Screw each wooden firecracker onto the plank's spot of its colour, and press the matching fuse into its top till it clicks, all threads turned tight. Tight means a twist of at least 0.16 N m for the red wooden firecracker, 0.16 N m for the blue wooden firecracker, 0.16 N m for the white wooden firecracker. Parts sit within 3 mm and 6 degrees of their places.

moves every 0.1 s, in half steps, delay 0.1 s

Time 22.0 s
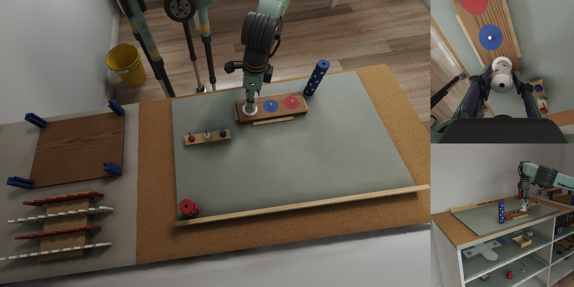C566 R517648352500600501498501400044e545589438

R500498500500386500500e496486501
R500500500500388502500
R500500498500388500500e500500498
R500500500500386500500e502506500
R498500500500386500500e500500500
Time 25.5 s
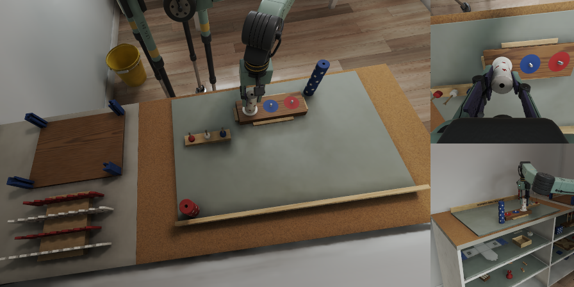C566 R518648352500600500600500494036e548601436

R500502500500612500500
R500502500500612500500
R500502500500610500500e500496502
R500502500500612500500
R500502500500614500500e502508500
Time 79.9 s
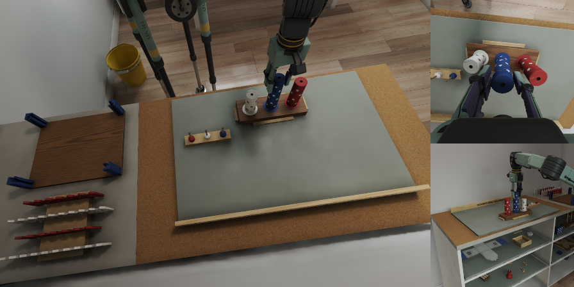C566 R536633355500600500595500532044e542581444

R500500500500388500500e502506500
R500500500500386500500e500498500
R500502500500388500500e502506498
R500500500500386500500e498496500
R500500500500388500500e502506498
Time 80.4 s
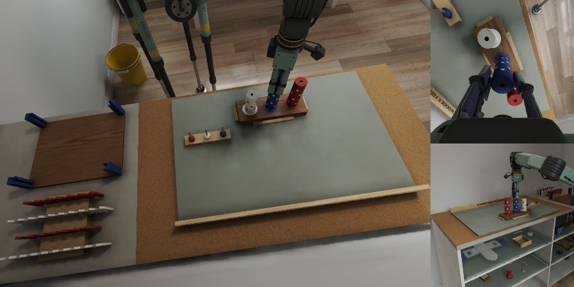C566 R536633355500600500520500598044e542582444

R500498500500388500500e500498502
R500500500500388500500e502504498
R500500500500394500500e500498500
R500500500500432500500
R500500500500476500500
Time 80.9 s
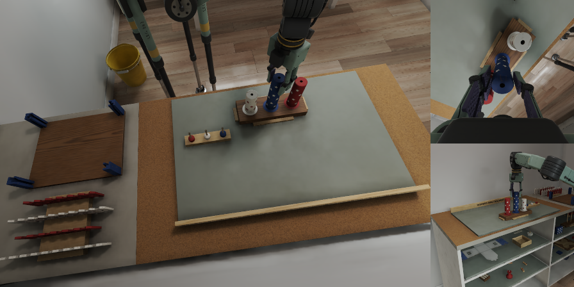C566 R536633355500600500430500572044e543582444

hold
hold
R500500500500502500486
R500500500500508500500
R500500500500546500500
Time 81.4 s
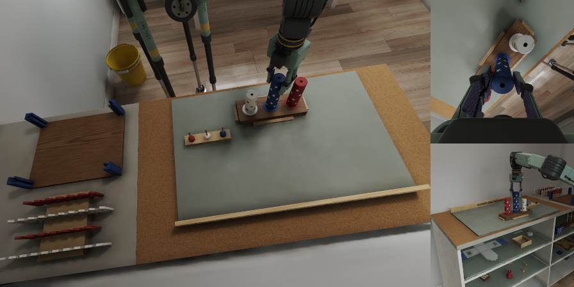C566 R536633355500600500428500569040e542581444

R500500500500588500500
R500500500500610500500
R500502500500614500491e516546491
R500502500500614500500e512534492
R500502498500612500500e502506498
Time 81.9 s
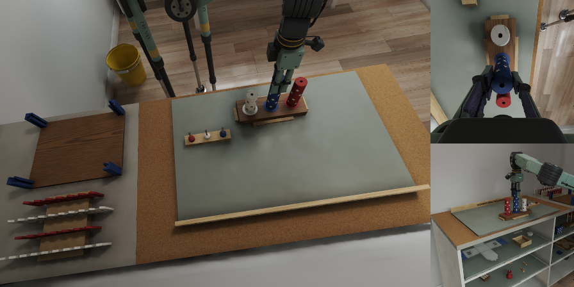C566 R536633355500600500503500600036e545589443

R500502498500612500500
R500502498500614500500e500502500
R500502498500614500500e500500500
R500502500500612500500e502506502
R500502500500614500500e500498502
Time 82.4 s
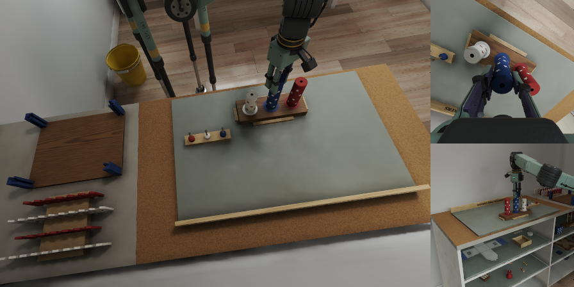C566 R536633355500600500588500547036e546590443

R500502498500612500500
R498502498500610500500e498494500
R498502498500612500500
R498502500500614500500e498494502
R498502500500612500500e498494502
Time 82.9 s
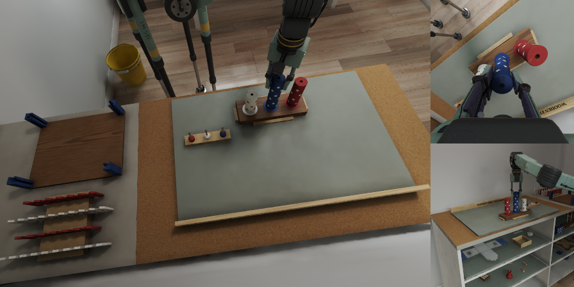C566 R536633355500600500586500448036e546591443

R498502500500612500500e500502500
R498502500500614500500e500498500
R498502500500612500500
R498502500500612500500e502506500
R498504500500614500500e498496500
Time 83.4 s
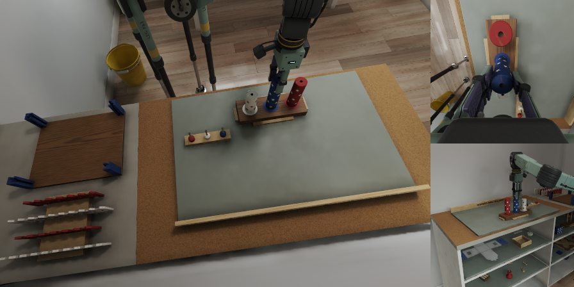C566 R536633355500600500499500400036e546591443

R498504500500614500500e500500500
R500504500500612500500e500498502
R500504500500608500500
R500504500500568500500
R500504500500526500500
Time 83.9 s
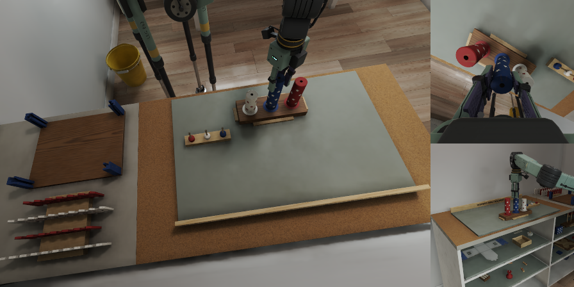C566 R536633355500600500416500446036e546591442

hold
hold
R500504500500498500510
R500502500500490500508
R500502500500452500500
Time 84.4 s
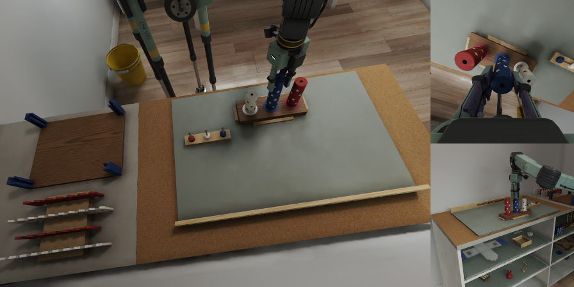C566 R536633355500600500414500449039e546592442

R500498500500412500500e488466508
R500498502500392500500
R500500500500388500500
R500500500500388500500
R500500500500388500500e495486503
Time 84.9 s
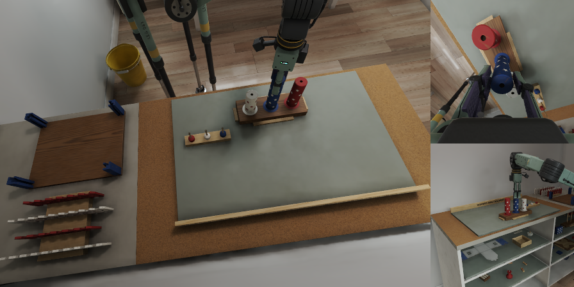C566 R536633355500600500482500402044e544585444

R500498500500388500500
R500500500500386500500e500498502
R500500500500388500500e500500502
R500500500498388500500e502506502
R502500500500388500500e500500502
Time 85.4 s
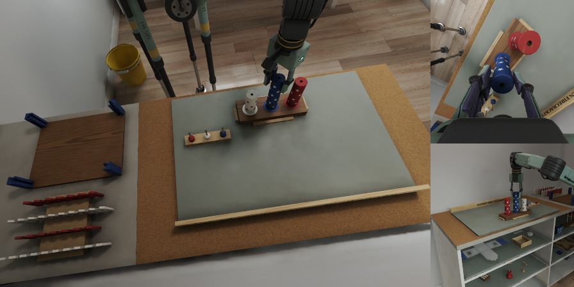C566 R536633355500600500576500434044e542582444

R500500500500388500500e502504500
R500500500500386500500e500500500
R500500500500390500500e502504500
R500500500500388500500e500500500
R500500500500388500500e500502498
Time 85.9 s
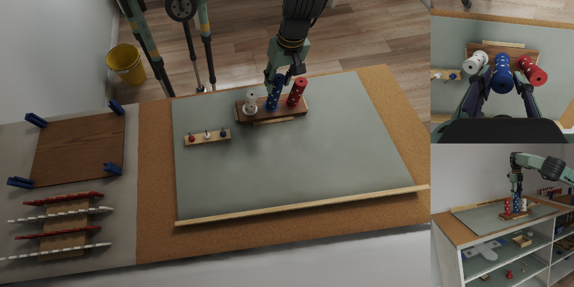C566 R536633355500600500595500531044e543582444

R500500500500384500500e500500500
R500500500500386500500e497494504
R500500500500388500500e498496500
R500500500500386500500e498498500
R500500500500388500500e502504498
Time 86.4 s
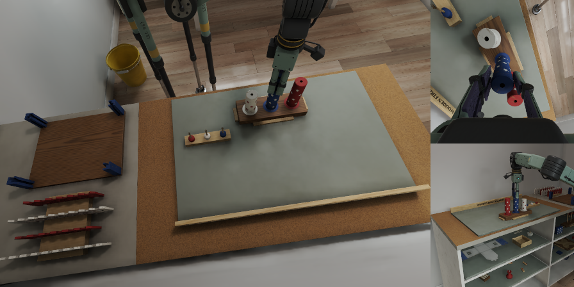C566 R536633355500600500520500598044e542582444

R500500500500390500500e500500500
R500500500500388500500e502504498
R500500500500394500500
R500500500500432500500
R500500500500476500500
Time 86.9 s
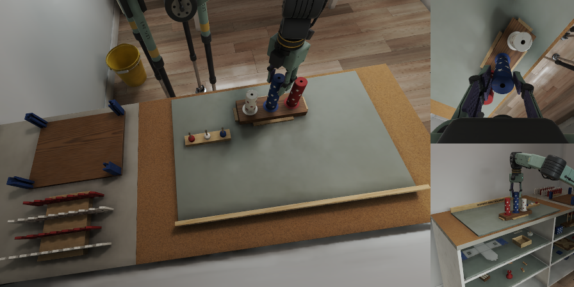C566 R536633355500600500430500572044e542581444

hold
R500500500500500500500
hold
R500498500500500500486
R500500500
R500500500500508500500
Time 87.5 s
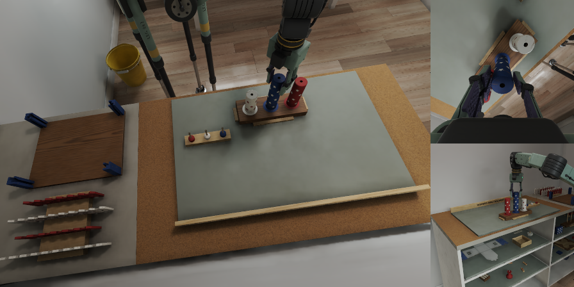C566 R536633355500600500427500568043e542580445

R500500500500546500500e511524498
R500500500500588500500
R500500500500610500500
R500500500500612500491
R500500500500614500500
